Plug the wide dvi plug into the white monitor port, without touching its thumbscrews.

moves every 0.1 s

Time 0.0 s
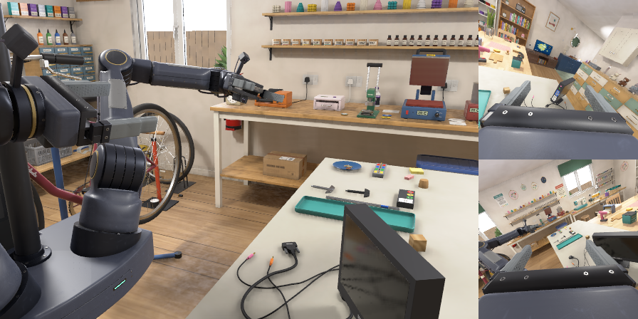C517 R461522393566507575570531436110e351498370 L520535524563507423429465439110e410520543

R499500499 L499499499
R499502499 L499502499
R500509499e500509500 L500509499e500509500
R500518500e500518500 L500517500e500518500
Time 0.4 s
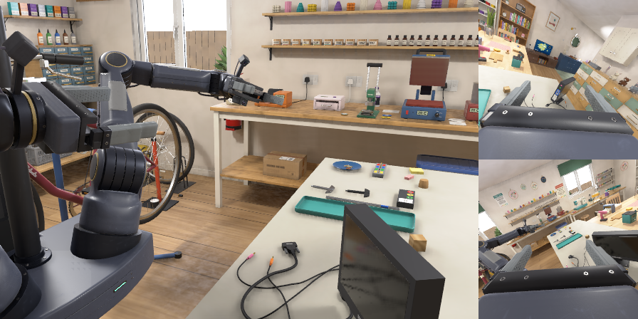C517 R461525393566507575570531436110e351499370 L520538524563507423429465439110e410522543

R500524500e500522500 L500523500e500523501
R499523499e501520500 L499523499e500522501
R499523499e501521500 L499523499e500522501
R499520499e500521500 L499520500e500521500
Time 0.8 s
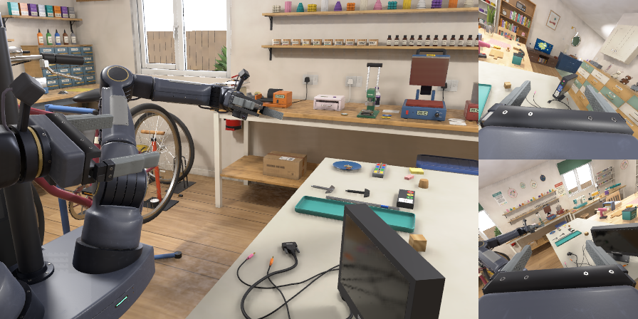C517 R461536393566507575570531436110e351509370 L520549524563507422429465439110e410532544

R500518499e499521500 L500517500e500520499
R500511499e498518500 L500510499e500515498
hold
hold
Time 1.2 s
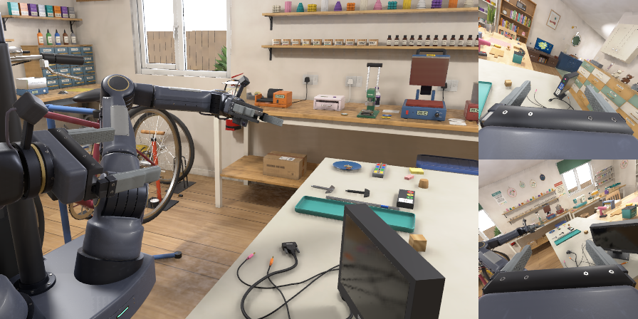C517 R461539393566507575570531436110e351516370 L520552524563507423429465439110e410538543

hold
hold
hold
R503507500498500502500 L501509496505501501494
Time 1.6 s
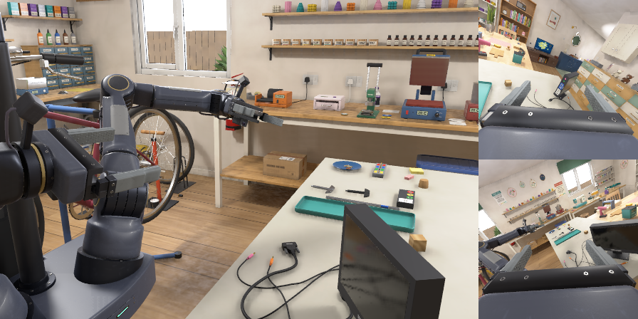C517 R462540393566508575570531436110e351516370 L520553524563508423429465439110e410538543

R507516500495500505500 L503519492511501502489
R510522500492500507500 L505527489515502502500
R511526499491500508500 L506531487518503502487
R512528499490500508500 L507534485519504503500
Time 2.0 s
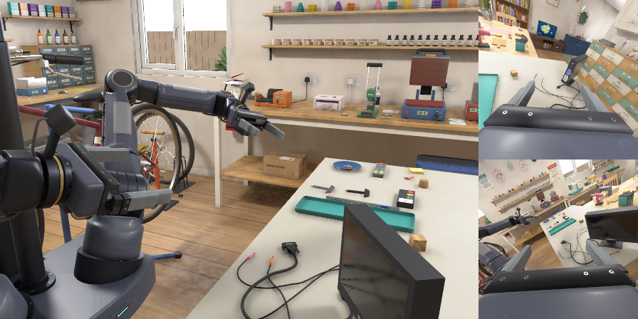C517 R466550393564524573567531432110e355514369 L523565519559528424427478435093e414534541

R513528497490501508500 L507535485519504504495
R512527496490501508500 L507535485518505504500
R511527496490500507500 L507535485518505503494
R512528496489500507500 L508535485518506503500
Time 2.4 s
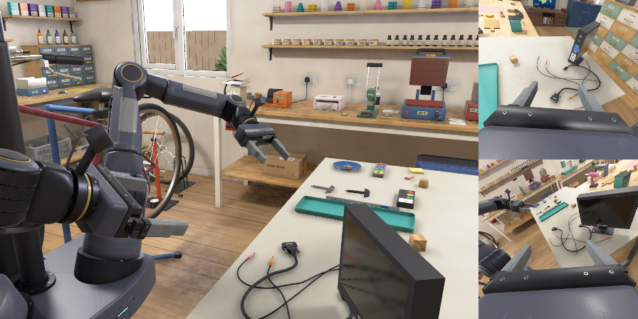C517 R472562392561542568563527427110e363513367 L526581512552551431423492437082e422529536

R512527495489501506500 L507534485518506504495
R512527494489501505500 L507535485518506505500
R512527493488500505500 L507535485518507505494
R513526492488500505500 L507534485517508504500
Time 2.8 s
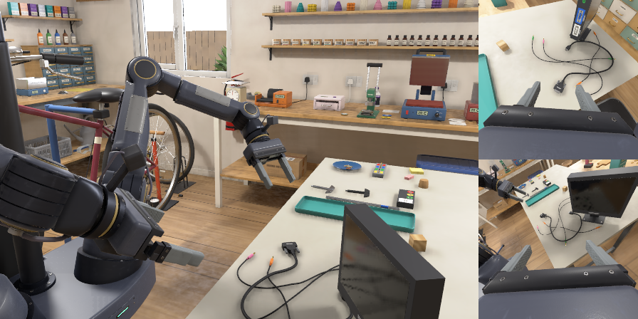C517 R478574389557558559561519423110e371512365 L530597505540571442417502445071e433525531

R514526492488500504500 L506532486517508505495
R515525492488500503500 L505531488516508506500
R516524491488500502500 L505530488516509505494
R517522492488500501500 L505529489516509505500
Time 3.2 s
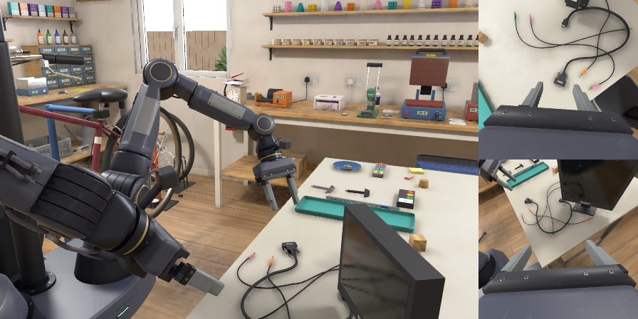C517 R485585385554570547560507421110e381512363 L533611500527586457410507458060e445526530

R519522492487499500500 L504528490516509506500
R521521493487498499500 L503526491515510507500
R522520494488498498500 L502524492514510507500
R523518496489498496500 L502522494514510507500e530516500
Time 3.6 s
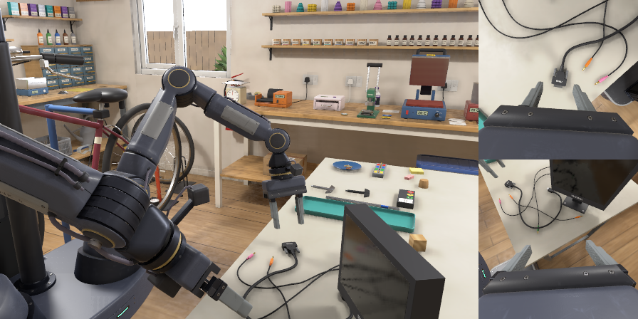C517 R496595383554576535563491423110e393513363 L535623496512596475404505473060e458531530

R522515498490498495500 L501519496513509507500e528518502
R518510499492498496500 L500514498510507506500e522516502
R512507499495498497500 L499509499507505504500e515512501
R506504500497499498500 L498504499
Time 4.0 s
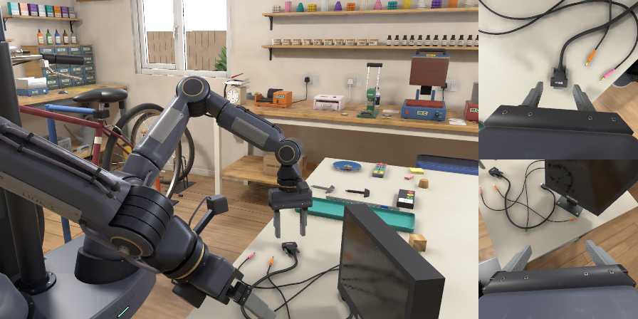C517 R503599382557577529564480426110e401515364 L535629496502599487401500483060e468538531

L499500499501501501500
hold
L499499499
hold
hold
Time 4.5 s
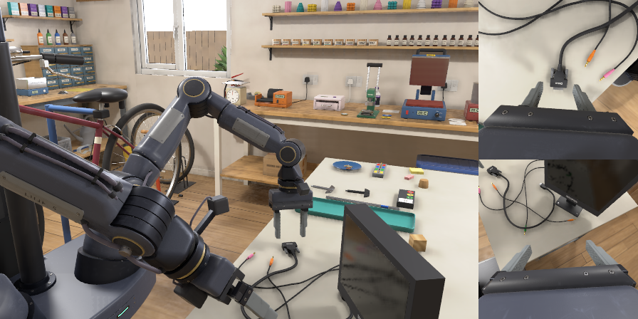C517 R503599383557577528564479426110e402515365 L535629495501599487401499484060e468539531

R498499499 L498498500
L497498499
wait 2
L499499500
hold
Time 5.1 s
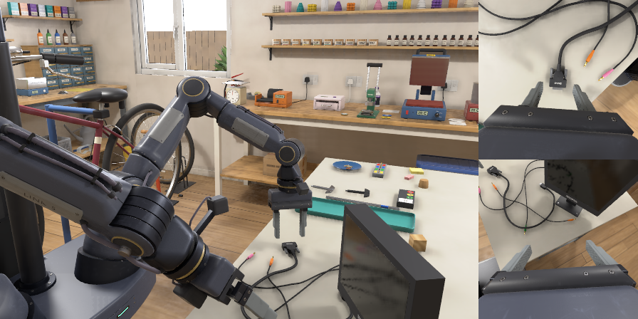C517 R503599382557577528564479426110e402515365 L535629495501599487401499484060e468538531

L499502500
L499507500
L499511500499499499500e503510507
L499511500e503512509
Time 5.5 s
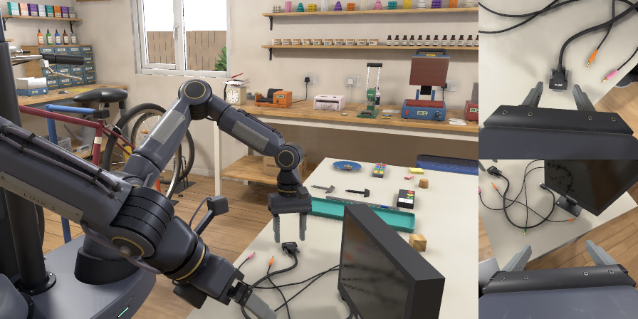C517 R503600382557577528564479426110e402515365 L535633495502599487401500483060e469540532

L499509500e503510507
L499507499e503509506
L499505499e502508506
L499502500e502507505
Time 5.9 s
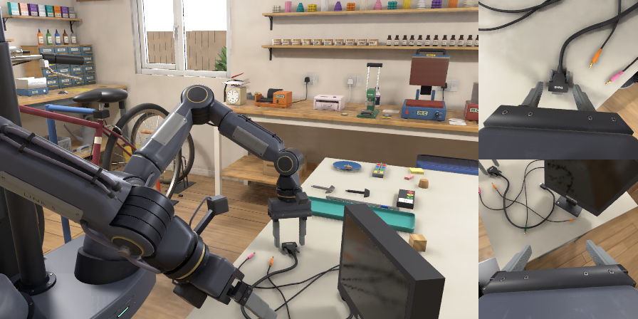C517 R503599382558577528564479426110e402515365 L535636495502599486401500483060e470544535

R498499500 Le501505504
L499500500
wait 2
L499499500500500500460
L498499500500500500460
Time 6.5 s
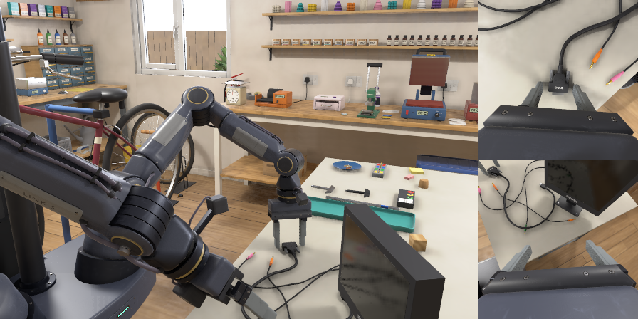C517 R503599383557577528564479426110e401515365 L535636495502599486401500483060e470546536

L498499500500500500460
hold
L499498500500500500460
L499499499500500500460
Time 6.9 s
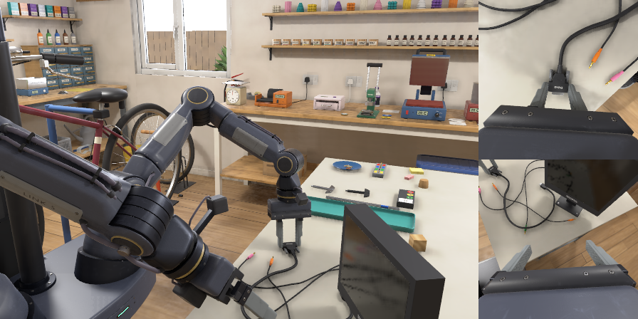C517 R503599383557577528564479426110e401515365 L535636495502599486401500483039e470546536

L499499499
hold
L498495500
L497488500
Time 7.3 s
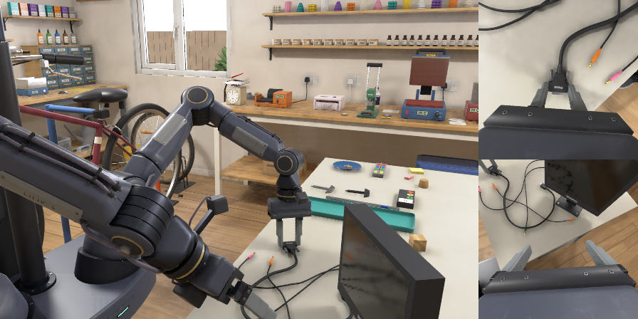C517 R503599383557577528564479426110e401515365 L534635495502599486401500483039e470545536

L496481499
L494474499
L494477499
L497489499
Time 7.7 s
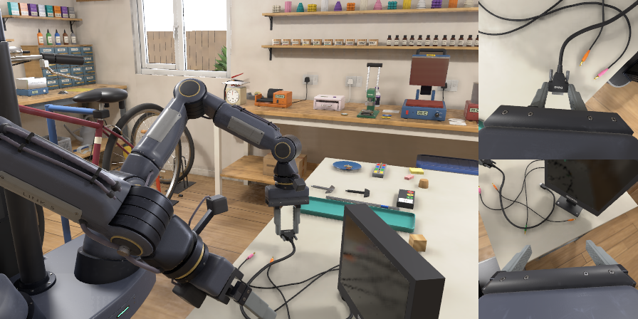C517 R503599382557577528564479426110e401515365 L533626495502599487401500483039e465540535

L499497499
hold
hold
R508503502498499497496 L499496499497504501500
R518506504496497495492 L499493499493508503500
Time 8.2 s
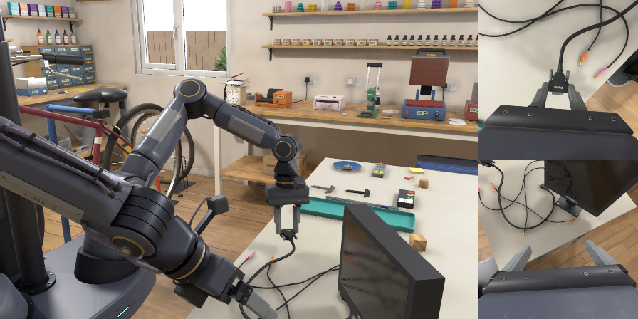C517 R505600383559576528564477427110e403515365 L533626495501599485401499485039e466541535

R525509508494495493500 L499492499490510504500
R528509511494494491488 L499491497488512504500
R530508514495494489500 L499489495487513504500
R528506516496494489496 L499489494487513504500
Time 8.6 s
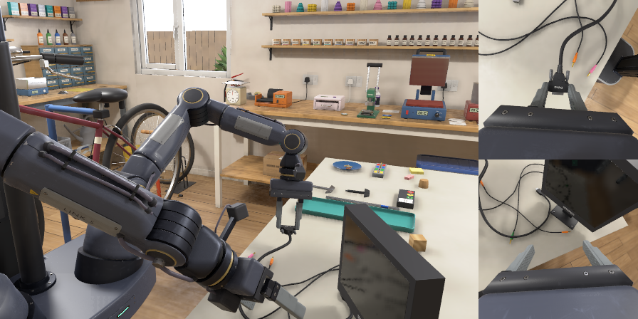C517 R517604388566571527566463435098e414520364 L533622494491594469400492504039e467548540

R526504519498493489500 L499490492487512503500
R523502522499492489496 L499490491487512503500
R521501524500492488500 L499490490486512502500
R519500526502492488496 L499490490486512502500
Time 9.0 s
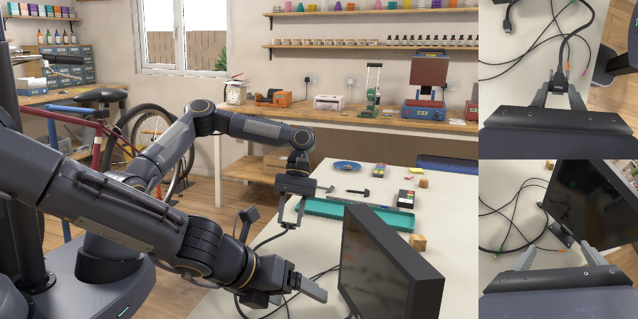C517 R528606398573560533566450444090e423528357 L533618490480586453403491524039e471556543

R517499526503492489500 L499490489485512501500
R515498526503492490496 L499490488485512500500
R513496528504492490500 L499490487485511500500
R510496529505492490496 L499489486485511500500
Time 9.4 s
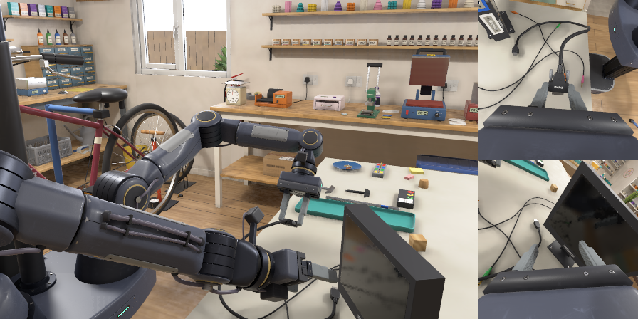C517 R536605410576547545565442450082e432541348 L533614485470573439410498543039e476565543

R507496527505492490500 L499490486485510499500
R505496527506491490496 L499490485484510499500
R503495528506491491500 L499489485483510499500
R502494527506491491496 L499490485483509498500
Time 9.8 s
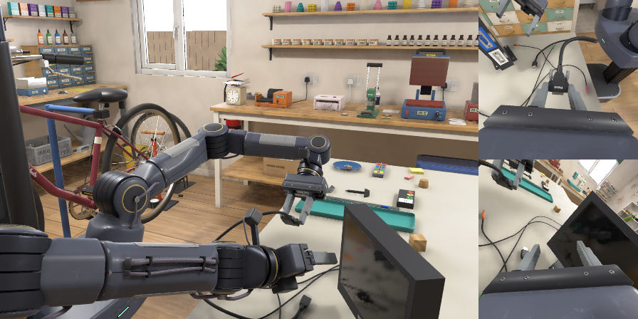C517 R539604422575532558562438453074e438559340 L534610479460558429417511555039e481574542

R499494527507491491500 L499490485483508497500
R498495525507491492496 L499490485484508497500
R496494525507491492500 L499489484483507497500
R494494524507491493495 L499490485483506497500
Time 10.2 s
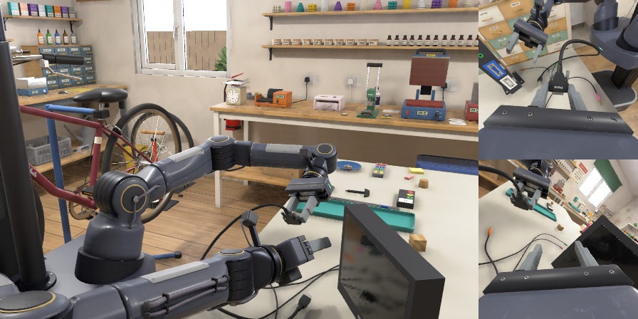C517 R539602434570517570561434455066e444579338 L534606472454541421425529559039e485583540

R492494523507491493500 L499490485483506496500
R490494522507491493500 L499490485483506496500
R489495521508490493500 L499489486482505496500
R488495520508490493500 L499490487482504495500e508510493
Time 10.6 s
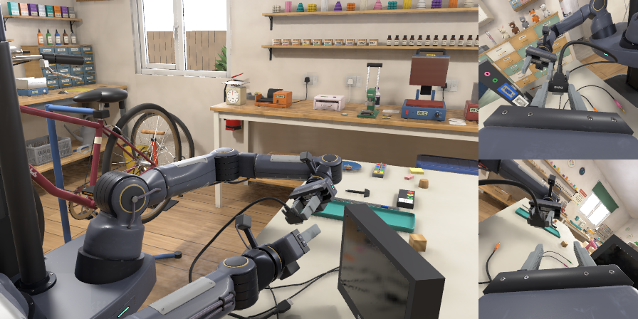C517 R535600444560502580560433457061e446598340 L534602466449523417433549555039e489592537

R487496519507491494500 L499490487483504495500e508507491
R487496517506491494500e502536514 L499490488484503496500e507508492
R489496512505493495500e501529512 L499493491488502497500e504507493
R492498508504495497500e500520509 L499495494492501498500e504504496
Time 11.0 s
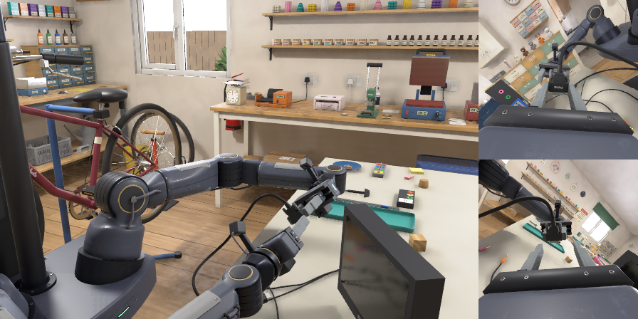C517 R531598451549490587560432458061e447613345 L534598461446507416439565545039e491594535

R495498504e500510505 L499496497495500499500
L499498499
L498499500500500500500
hold
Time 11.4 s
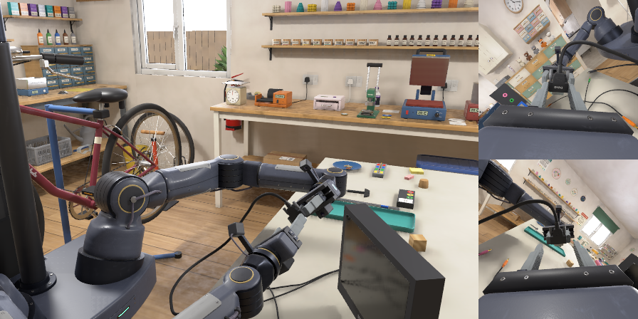C517 R530598452547488588560432458061e447616346 L534598461446504416440568542039e491595534

hold
hold
hold
hold
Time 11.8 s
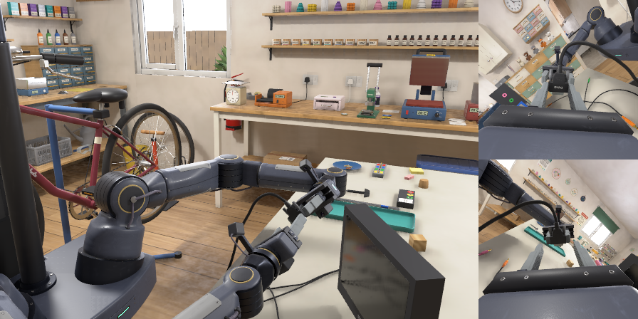C517 R530598452547488588560432458061e447616346 L534598461446504416440568542039e491595534

hold
hold
hold
hold
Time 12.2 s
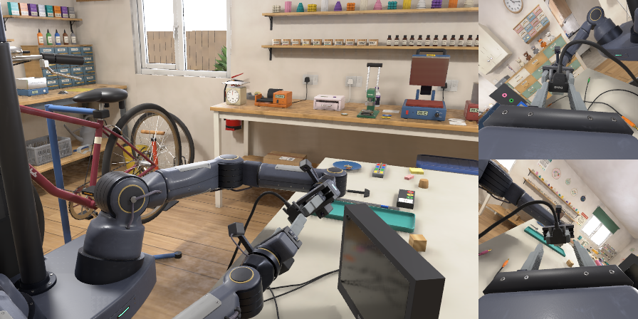C517 R530598452547488588560432458061e447616346 L534598461446504416440568542039e491595534

hold
hold
hold
hold
